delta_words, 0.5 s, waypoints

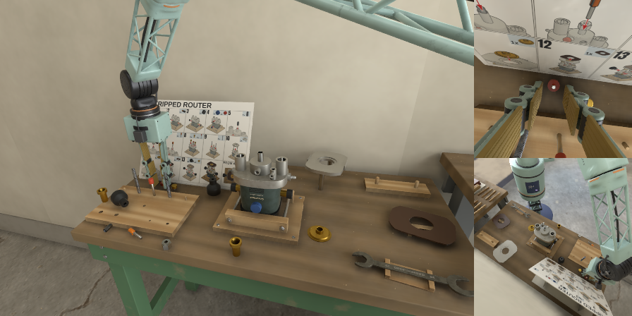R -299 487 821, 0 100 0, 96 0 -29, 37. Base. Camera 1276, -3 45 89, 100 6 0

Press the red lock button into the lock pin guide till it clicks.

R down 3 tipaway 0 close 26 B500500500
